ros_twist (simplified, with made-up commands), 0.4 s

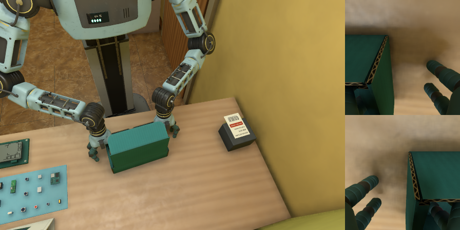R 414 -157 24, 26 -1 -97, 4 100 0, 64, tips 18 -40 131, 19 40 131, -19 40 131, -19 -40 131. L 429 101 23, 26 -1 -97, 5 100 0, 63, tips 19 40 131, 19 -39 131, -19 -41 131, -19 40 131. Base. Camera 791 -126 915, -43 29 -86, 40 91 11

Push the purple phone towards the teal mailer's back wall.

right_twist: {linear: {x: 0.002, y: 0.020, z: 0.001}, angular: {x: 0.00, y: 0.00, z: 0.00}}
right_gripper: {position: 0.063}
right_thumb: {thumb_x: 0.000, thumb_y: 0.000, thumb_z: 0.000}
right_index: {index_x: 0.000, index_y: 0.000, index_z: 0.000}
right_middle: {middle_x: 0.000, middle_y: 0.000, middle_z: 0.000}
right_ring: {ring_x: 0.000, ring_y: 0.000, ring_z: 0.000}
left_twist: {linear: {x: -0.001, y: -0.017, z: 0.004}, angular: {x: 0.00, y: 0.00, z: 0.00}}
left_gripper: {position: 0.064}
left_thumb: {thumb_x: 0.000, thumb_y: 0.000, thumb_z: 0.000}
left_index: {index_x: 0.000, index_y: 0.000, index_z: 0.000}
left_middle: {middle_x: 0.000, middle_y: 0.000, middle_z: 0.000}
left_ring: {ring_x: 0.000, ring_y: 0.000, ring_z: 0.000}
cmd_vel: {linear: {x: 0.000, y: 0.000}, angular: {z: 0.000}}
